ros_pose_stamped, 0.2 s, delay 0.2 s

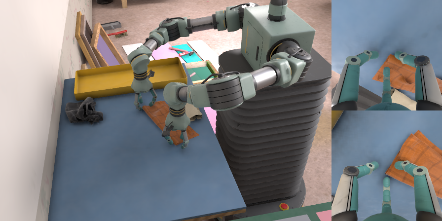R 565 -98 20, 0 0 -100, -36 93 0, 43, tips 0 -30 147, 26 15 147, -26 15 146. L 457 182 21, 0 0 -100, 99 -15 0, 44, tips 0 30 147, 26 -15 147, -26 -15 146. Base. Camera 619 1151 961, -10 -78 -62, -98 16 -5
right_pose: {position: {x: 0.5654, y: -0.0984, z: 0.0199}, orientation: {x: 0.183, y: -0.983, z: 0.001, w: 0.001}}
right_gripper: {position: 0.0432}
right_thumb: {thumb_x: 0.0000, thumb_y: -0.0299, thumb_z: 0.1468}
right_index: {index_x: 0.0255, index_y: 0.0146, index_z: 0.1465}
right_middle: {middle_x: -0.0255, middle_y: 0.0145, middle_z: 0.1464}
left_pose: {position: {x: 0.4567, y: 0.1821, z: 0.0208}, orientation: {x: 0.759, y: 0.651, z: -0.001, w: 0.000}}
left_gripper: {position: 0.0438}
left_thumb: {thumb_x: 0.0000, thumb_y: 0.0296, thumb_z: 0.1467}
left_index: {index_x: 0.0257, index_y: -0.0150, index_z: 0.1468}
left_middle: {middle_x: -0.0263, middle_y: -0.0151, middle_z: 0.1465}
base: {forward: 0.0000, left: 0.0000, turn_left: 0.000}

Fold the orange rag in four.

right_pose: {position: {x: 0.5658, y: -0.0982, z: 0.0161}, orientation: {x: 0.184, y: -0.983, z: 0.001, w: 0.001}}
right_gripper: {position: 0.0435}
right_thumb: {thumb_x: 0.0000, thumb_y: -0.0297, thumb_z: 0.1470}
right_index: {index_x: 0.0259, index_y: 0.0147, index_z: 0.1466}
right_middle: {middle_x: -0.0259, middle_y: 0.0146, middle_z: 0.1465}
left_pose: {position: {x: 0.4561, y: 0.1819, z: 0.0171}, orientation: {x: 0.759, y: 0.652, z: -0.001, w: 0.000}}
left_thumb: {thumb_x: 0.0000, thumb_y: 0.0299, thumb_z: 0.1468}
left_index: {index_x: 0.0262, index_y: -0.0145, index_z: 0.1465}
left_middle: {middle_x: -0.0263, middle_y: -0.0152, middle_z: 0.1461}
base: {forward: 0.0001, left: 0.0000, turn_left: 0.000}
